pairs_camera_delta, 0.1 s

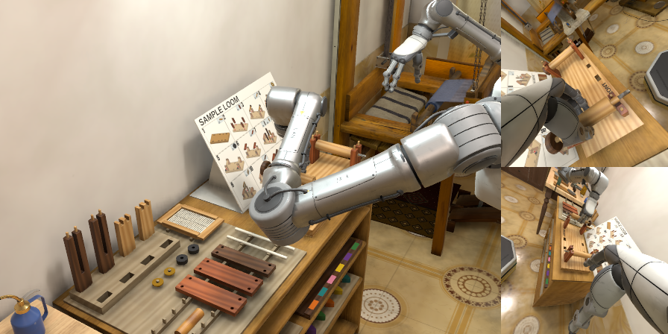R 486 -262 1758, 2 87 50, -88 25 -40, 104, tips 9 -10 133, 26 112 135, 6 113 135, -10 43 72. L 117 22 1511, -16 95 27, -50 16 -85, 26, tips 15 -30 134, 25 -72 135, 7 -72 135, -12 -47 60. Base. Camera 1678, -2 -86 -51

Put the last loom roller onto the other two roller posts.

R: position x=+0 y=+0 z=+0 thumb thumb_x=+0 thumb_y=+0 thumb_z=+0 index index_x=+0 index_y=+0 index_z=+0 middle middle_x=+0 middle_y=+0 middle_z=+0 ring ring_x=+0 ring_y=+0 ring_z=+0 | L: position x=+0 y=+4 z=+2 rotation rx=+0.1 ry=-0.2 rz=+0.3 grip=-15 thumb thumb_x=-1 thumb_y=-15 thumb_z=-4 index index_x=-1 index_y=+8 index_z=-2 middle middle_x=+0 middle_y=+8 middle_z=-3 ring ring_x=+0 ring_y=+1 ring_z=+0 | base forward=+0 left=+0 turn_left=+0.0
